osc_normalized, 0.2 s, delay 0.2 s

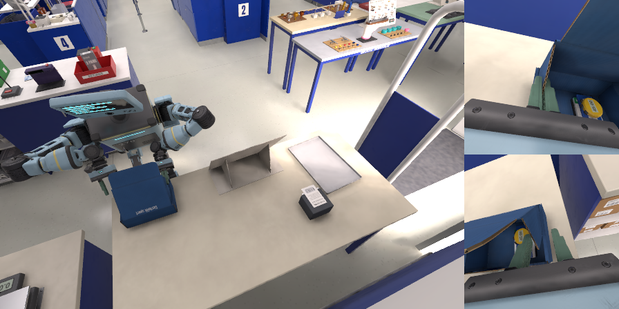R 498 -132 172, 71 4 -71, 0 -100 -6, 35. L 532 125 137, 95 -7 -30, -8 -100 -1, 2. Base. Camera 1243 257 1065, -61 21 -76, 38 93 -5

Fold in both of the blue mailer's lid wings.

[0.005, -0.127, 0.119, 0.256, 0.357, 0.036, 0.38, 0.000, 0.000, 0.000, 0.000, 0.000, 0.000, 1.00, 0.000, 0.000, 0.000]
